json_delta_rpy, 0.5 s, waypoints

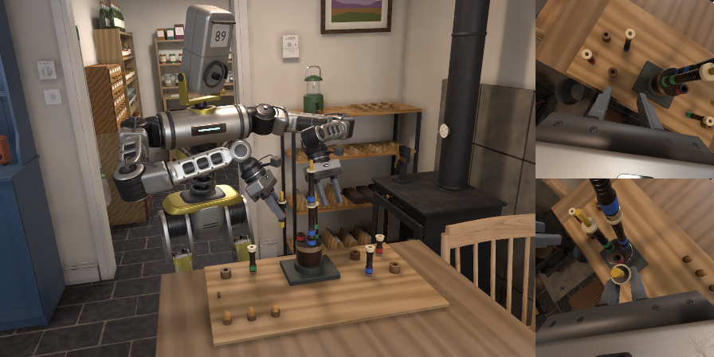R 452 89 202, 34 43 -84, 77 -63 -1, 18. L 415 280 189, 48 3 -88, 6 -100 0, 45. Base. Camera 1415 -381 658, -87 39 -31, 42 91 -4

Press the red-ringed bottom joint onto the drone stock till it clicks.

{"right": {"position": {"x": 18.4, "y": 48.5, "z": -10.0}, "rotation": {"roll": 0.3, "pitch": -0.5, "yaw": -4.0}, "grip": 0.00}, "left": {"position": {"x": -0.1, "y": -0.2, "z": -0.1}, "rotation": {"roll": 0.1, "pitch": 0.0, "yaw": -0.1}}}
